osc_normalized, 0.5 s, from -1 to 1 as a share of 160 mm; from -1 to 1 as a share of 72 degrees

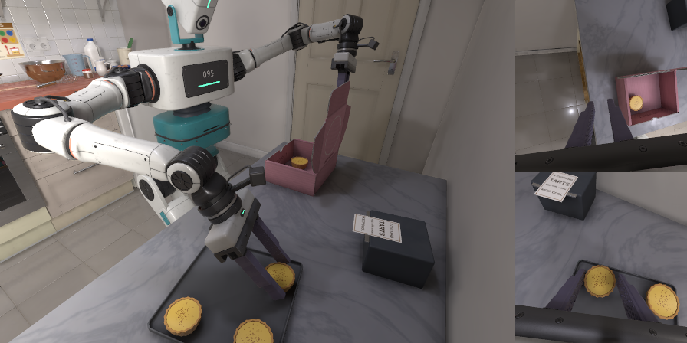R 652 -345 830, 52 23 -82, 40 -92 0, 66. L 510 278 986, 10 -25 -96, 7 -96 26, 27. Base. Camera 811 -626 1242, -52 70 -50, 81 59 -1

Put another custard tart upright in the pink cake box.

[-0.004, 0.004, 0.001, 0.000, 0.000, 0.000, 0.07, 0.000, 0.000, 0.000, 0.000, 0.000, 0.000, 0.59, 0.000, 0.000, 0.000]
